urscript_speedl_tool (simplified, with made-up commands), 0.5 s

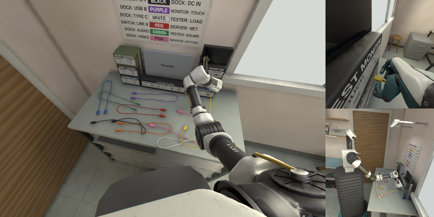R 312 566 594, 12 87 48, 97 0 -23, 13, tips 17 27 107, 18 67 108, 7 43 74, -10 40 66, -22 39 60. Base. Head -13 52. Camera 1490, 0 80 60, 100 0 0

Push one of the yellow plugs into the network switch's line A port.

speedl(in_tool([0.002, 0.000, 0.018, 0.00, 0.00, 0.00]), a=5)
rq_move(231)
set_thumb([0.001, 0.007, 0.000])
set_index([0.000, -0.008, 0.000])
set_middle([0.000, 0.000, 0.000])
set_ring([0.000, 0.000, 0.000])
set_little([0.000, 0.000, 0.000])
set_base([0.000, 0.000, 0.000])
set_head([0.00, 0.00])
